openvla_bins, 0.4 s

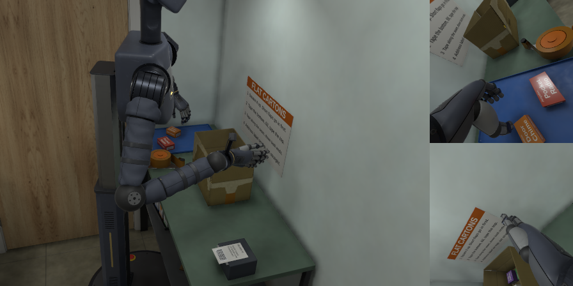R 108 0 1558, 2 -47 88, 92 35 17, 30, tips 56 104 74, 27 143 97, 4 154 102, -18 145 98, -40 125 83. L -201 -135 2237, -6 77 63, -73 -47 50, 56, tips 15 -12 124, 20 -83 126, 4 -82 125, -12 -83 122, -27 -85 109. Base. Camera 1153, 8 -86 -50

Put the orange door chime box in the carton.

128 128 128 128 128 128 79 128 128 128 128 128 128 128 128 128 128 128 128 128 128 128 102 134 166 148 119 124 148 128 128 128 128 128 128 128 128 128 128 128 128 128 128 128 128 128 128
